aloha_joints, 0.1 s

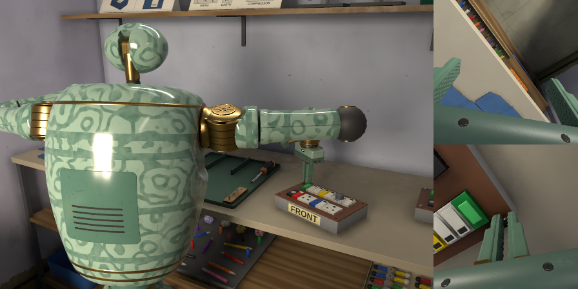R joints 117 83 -116 104 116 -93 109, 445 -471 60, -1 0 -100, 87 50 0, 8. L joints 84 74 -67 120 128 -119 107, 437 351 126, -1 0 -100, -37 93 0, 110. Torso joints 213. Base. Camera -817 -398 595, 93 18 -31, 18 -98 -2
[1.470, 1.291, -1.164, 2.101, 2.236, -2.076, 1.873, 1.00, 2.043, 1.440, -2.020, 1.819, 2.033, -1.616, 1.902, 0.07, 0.213, 0.000, 0.000, 0.000]

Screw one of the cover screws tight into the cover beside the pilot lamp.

[1.468, 1.289, -1.164, 2.100, 2.233, -2.074, 1.872, 1.00, 1.980, 1.440, -1.955, 1.815, 2.030, -1.623, 1.896, 0.00, 0.214, 0.000, 0.000, 0.000]
